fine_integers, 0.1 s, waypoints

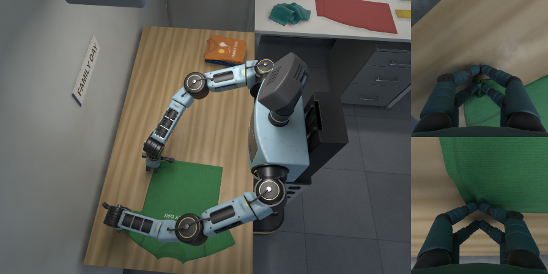R 539 22 797, 17 -2 -98, 7 100 0, 0, tips 18 -10 128, 19 6 127, -19 5 127, -19 -5 127. L 632 284 798, 14 -10 -98, -59 -81 0, 0, tips 19 10 130, 19 -7 130, -19 -9 130, -19 10 129. Base. Camera 263 468 2039, 3 -44 -90, -100 -6 0
53877,2187,79705,1100,29646,-168,0,1845,-975,12839,1857,571,12692,-1857,485,12743,-1857,-496,12742,63177,28401,79787,29250,-9483,2564,38,1862,970,13029,1857,-688,12956,-1857,-938,12985,-1857,988,12946,0,0,0

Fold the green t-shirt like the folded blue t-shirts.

53901,2414,79628,1101,29641,-163,0,1846,1028,11736,1857,-2071,10940,-1857,-2103,10967,-1857,2092,10966,62935,28452,79655,29242,-9479,2553,0,1863,222,13124,1857,-39,13157,-1857,-319,13140,-1857,450,13097,10,41,6
